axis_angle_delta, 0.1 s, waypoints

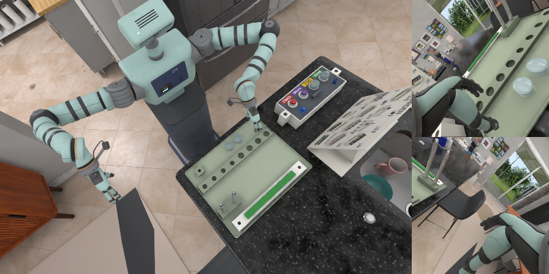R 415 -439 1190, 0 0 -100, 98 -18 0, 81, tips 13 -10 103, 18 89 104, 3 90 105. L 478 189 1002, 0 1 -100, -99 11 0, 58, tips 13 -4 105, 20 -74 105, 6 -75 105. Base. Camera 795 -179 1904, -41 15 -90, 59 80 -13

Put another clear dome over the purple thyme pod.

right rotation: -0.24 -0.06 0.97 0.5
left position: -0.5 -6.5 -1.5; rotation: -0.06 -0.09 -0.99 4.5; gripper: 5.8; thumb: 0.0 0.1 0.0; index: 0.0 0.0 0.0; middle: 0.0 0.0 0.0
base: 0.0 0.0 0.0
